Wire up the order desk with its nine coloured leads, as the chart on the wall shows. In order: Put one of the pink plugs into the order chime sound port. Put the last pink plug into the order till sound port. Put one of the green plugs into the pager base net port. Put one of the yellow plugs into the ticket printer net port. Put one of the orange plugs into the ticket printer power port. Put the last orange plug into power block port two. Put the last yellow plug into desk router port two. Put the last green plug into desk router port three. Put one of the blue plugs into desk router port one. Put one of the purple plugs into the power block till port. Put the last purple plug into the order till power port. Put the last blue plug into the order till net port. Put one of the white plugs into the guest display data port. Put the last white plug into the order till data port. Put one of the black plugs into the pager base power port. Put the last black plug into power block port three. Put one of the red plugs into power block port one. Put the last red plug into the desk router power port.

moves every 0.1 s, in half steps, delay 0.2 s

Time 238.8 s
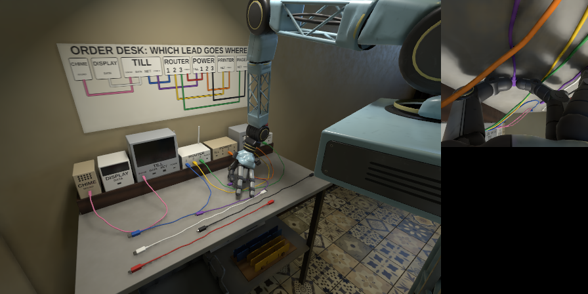C524 R510639460457587478536494407005t500484658i530626655m500512660r470607670e537467446

hold
Rt500513492m500479487r500497502
hold
Rt500514492m500478486r500497502
hold
Rt500515491m500476485r500498501
hold
Rt500516490m500475483r500498501
Rm500474483r500497501
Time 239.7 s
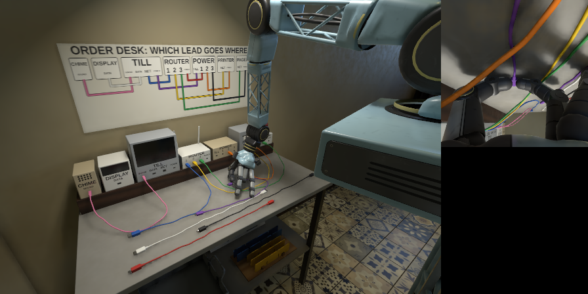C524 R510639460457587478536494407005t500484658i530626655m500512661r470603673e537467446

hold
Rt500517489m500473481r500497501
hold
Rt500518488i500493506m500472480r500498501
hold
Rt500519488i500501500m500471479r500508496
Rr500517490
Rr500516490
Rr500516489
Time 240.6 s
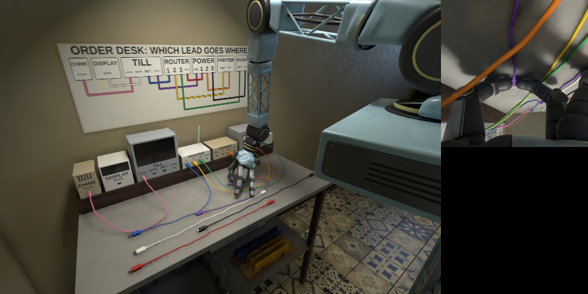C524 R510639460457587478536494407005t500484658i530627655m500512661r470601673e537467446

Rr500513490
Rr500510492
Rr500507494
hold
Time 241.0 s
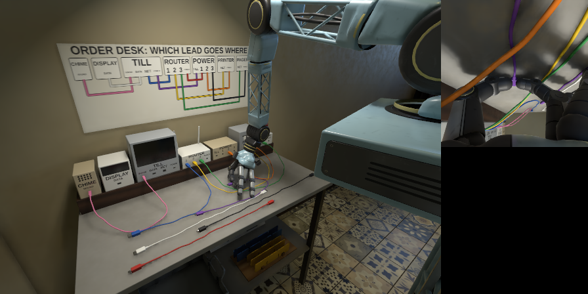C524 R510639460457587478536495407005t500484658i530627654m500512661r470621660e538467447

hold
hold
R500486500502502504500e516486504
R500466500502506504500e522464501
R502454501503520502500e529452498
